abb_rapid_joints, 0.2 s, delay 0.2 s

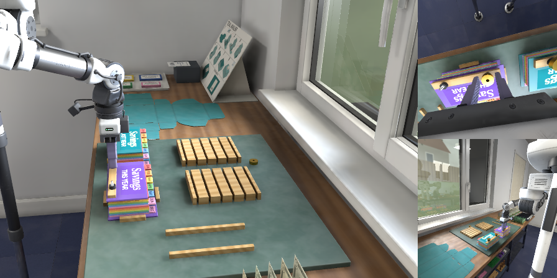R joints 101 102 -111 142 81 -68 -139, 475 -164 101, 0 0 -100, 1 100 0, 34. Torso joints 674. Base. Camera 521 -1247 627, 17 90 -40, 98 -17 2
MoveAbsJ [101.4,101.9,-111.3,142.5,80.5,-67.5,-139.0], vmax, fine, tool0;
g_MoveTo 34.2;
Set_torso [674.4];
Set_base [0.0,0.0,0.0];

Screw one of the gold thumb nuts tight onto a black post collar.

MoveAbsJ [101.5,102.5,-111.5,142.6,80.6,-66.6,-149.4], vmax, fine, tool0;
g_MoveTo 0.3;
Set_base [0.0,-0.1,0.0];
